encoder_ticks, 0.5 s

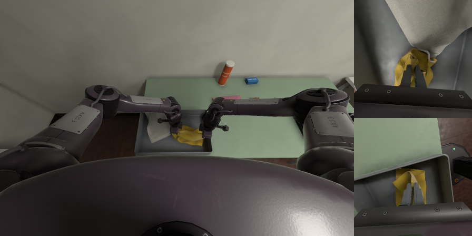R joints 70 39 -113 98 -58 -21 67, 382 -177 135, 0 -3 -100, -98 18 0, 4. L joints 67 7 -115 70 -54 -12 55, 424 8 91, 0 -4 -100, 99 -15 1, 8. Torso joints 939. Base. Head 0 62. Camera 121 -1 851, 47 0 -88, 0 -100 0
2848,2489,764,3166,1384,1809,2815,4,2808,2129,737,2841,1433,1915,2675,8,939,0,0,2048,2049,2753

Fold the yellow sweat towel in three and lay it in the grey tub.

2831,2477,759,3154,1398,1798,2815,6,2791,2102,702,2794,1470,1929,2653,6,939,0,0,2048,2048,2753
